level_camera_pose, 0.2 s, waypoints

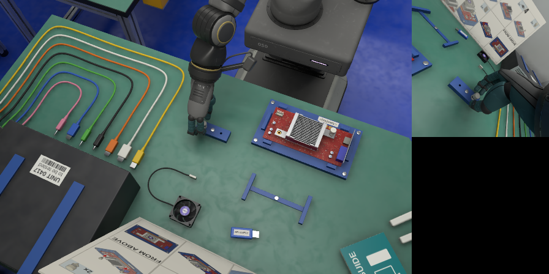R -62 771 400, 0 100 0, -43 0 -90, 21, tips 13 23 104, 20 56 105, 5 57 105. Base. Camera 801, -7 90 43, 100 8 0
R484693350500600500457500410021t500500500i500500500m500500500 B500500500

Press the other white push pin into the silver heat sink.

R484693350499600500458500409014t500504500i500495500m500496500
